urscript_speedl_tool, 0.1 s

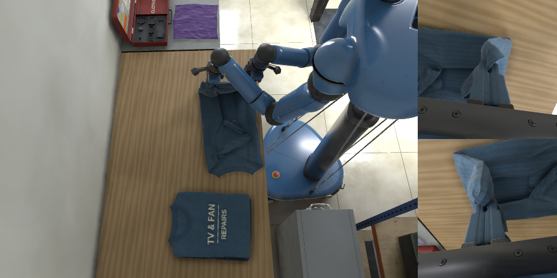R 140 1309 841, -22 97 6, 5 8 -100, 4. L -41 1310 830, -23 97 7, -4 -8 100, 4. Base. Camera 1499, -3 92 39, 100 3 0

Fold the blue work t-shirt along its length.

speedl(in_tool([0.000, 0.000, 0.000, 0.00, 0.00, 0.00]), a=5) # right
rq_move(255) # right
speedl(in_tool([0.000, 0.000, 0.000, 0.00, 0.00, 0.00]), a=5) # left
rq_move(255) # left
set_base([-0.021, 0.027, -0.02])
